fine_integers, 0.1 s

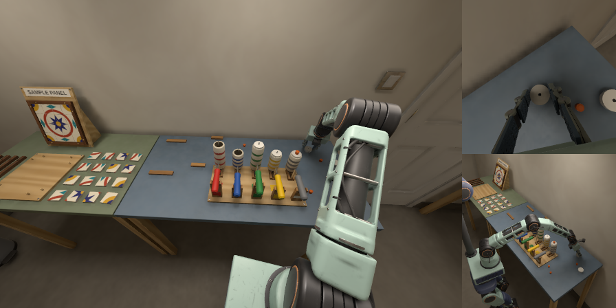R 756 -167 49, 43 -9 -90, -20 -98 0, 43. Base. Camera 0 151 675, 68 14 -72, 21 -98 0
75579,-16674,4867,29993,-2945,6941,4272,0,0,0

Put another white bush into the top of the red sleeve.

75413,-15891,8967,30027,-2817,6927,3227,-16,-21,0
